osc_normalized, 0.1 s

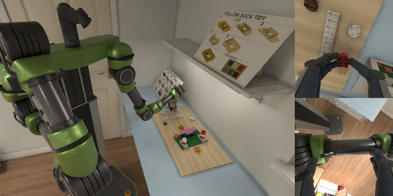R 247 -231 1395, 0 0 -100, 100 0 0, 126, tips 0 -75 146, 12 74 147, -12 74 147. L 147 721 847, 0 0 -100, -94 35 0, 22, tips 0 19 144, 12 -20 146, -12 -19 146. Base. Camera 726 -324 1699, -54 65 -54, 76 65 2

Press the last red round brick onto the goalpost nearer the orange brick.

[0.001, -0.003, -0.001, 0.000, 0.000, 0.000, -1.00, 0.000, 0.000, 0.000, 0.000, 0.000, 0.000, 0.000, 0.000, 0.000, 0.125, -0.113, 0.052, -0.008, -0.008, -0.190, 0.89, 0.000, 0.000, 0.000, 0.000, 0.000, 0.000, 0.000, 0.000, 0.000, 0.000, 0.000, 0.000]
